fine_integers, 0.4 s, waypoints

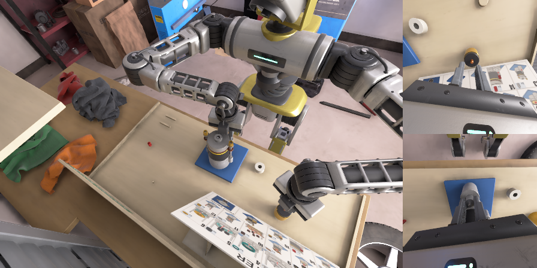R 283 -37 953, 0 0 -100, -23 97 0, 19. L 403 234 957, 0 0 -100, 40 92 0, 25. Base. Camera 628 167 1586, -40 -38 -83, -55 83 -11
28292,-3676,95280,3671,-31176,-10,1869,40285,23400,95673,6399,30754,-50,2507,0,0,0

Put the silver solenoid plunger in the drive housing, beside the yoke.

28383,-3708,94487,3809,-31157,-11,3369,40323,23386,95691,6401,30753,-49,2507,8,2,3
